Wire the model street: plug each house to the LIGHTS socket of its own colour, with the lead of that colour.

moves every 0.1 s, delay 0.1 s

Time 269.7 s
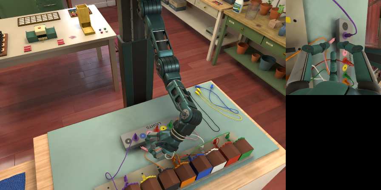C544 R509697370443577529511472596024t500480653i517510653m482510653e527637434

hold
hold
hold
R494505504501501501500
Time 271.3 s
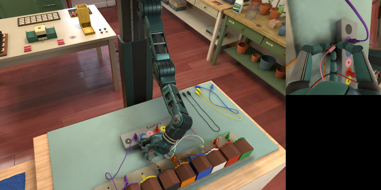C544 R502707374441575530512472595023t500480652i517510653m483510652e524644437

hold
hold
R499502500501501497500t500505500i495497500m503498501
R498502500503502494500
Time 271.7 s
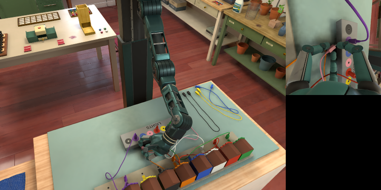C544 R502707374441575530511471595023t500480652i517510653m483510652e523644437

R498502500503502495500m504498500
Rt500505500i495497499m505497500
Ri495497500
Rt500499500i495497500m500500499
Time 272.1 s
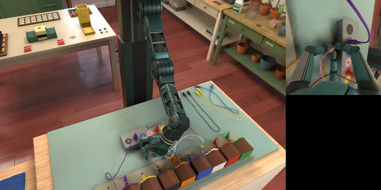C544 R501707374446577533512468594012t500486652i511507653m486508653e522641434

Ri495497500m500500499
Ri495497499
Ri495497500
Rt500502499i496498497m504498498
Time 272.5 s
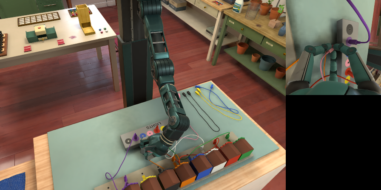C544 R501707374446577533512468594009t500485652i507504653m486508652e522641434

Rt500506498i492496495m508495496
hold
Rt500506498i491495495m509495496
Rt500506497i490494494m509495495
Rt500507497i489494493m511494495
hold
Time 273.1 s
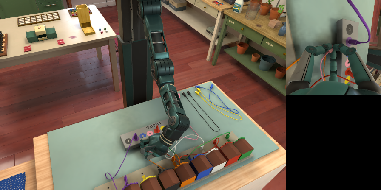C544 R501708374446577533512468594006t500487652i506503653m487507652e522641434

R500498499499501500500
R500493499498503500500t500507497
R500487500495505499500t500505498i492495495m508496496
R498483501492507497500
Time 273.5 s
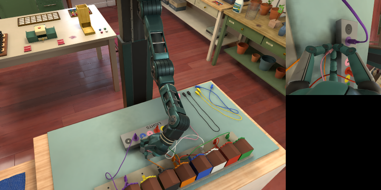C544 R501706374447578533514470594006t500487652i506503653m487507652e522642435

R497480503487510495500m508495496
R496475504482514493500
R498473507479517492500
R500473511478519491500t500506497i490494494m510494495
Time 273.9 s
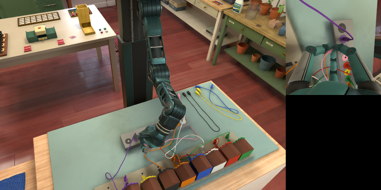C544 R500697375459588523528489595006t500487652i506503653m487507652e519654442

R503475514478520491500t500507496i489494493m511494494
R504478517478520492500
R507481519479520492500t500507497
R508483521479520492500
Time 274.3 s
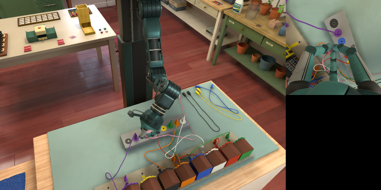C544 R502687381475597501554513583006t500487651i506503653m487507652e517664451

R509485523479519492500
R510489524479519492500
R511496524479520491500
R509508521479520491500
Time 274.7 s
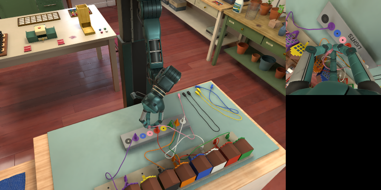C544 R506682390485596476577527558006t500487652i506503653m487507652e517673462

R506517517479519492500
R503522511481517493500t500506498i490494494m509495496
R501522506484514494500t500505498i491495495m508495496
R500520503489511496500i492495495
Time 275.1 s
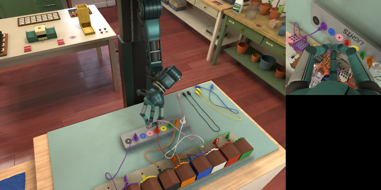C544 R508689396486587452592529527006t500487652i506503653m487507652e517681477

R501516501494507498500
R501512500498503499500
R501507500499501499500
R500503500
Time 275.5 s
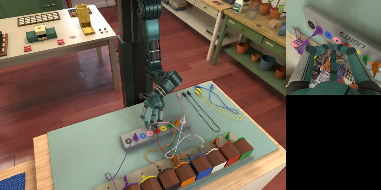C544 R509695396485583447595528516006t500487652i506503653m487507652e516684484

hold
hold
Rt500507497i490494494m510494495
Rt500509496i488493492m513493494
Ri487493491m513493493
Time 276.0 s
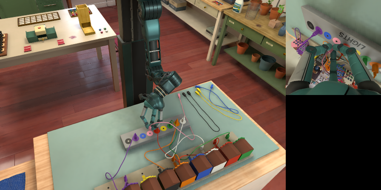C544 R509695396485583446595528516006t500487652i506503653m487507652e516684484

hold
hold
R500503500496500502500
R501506501491500503500
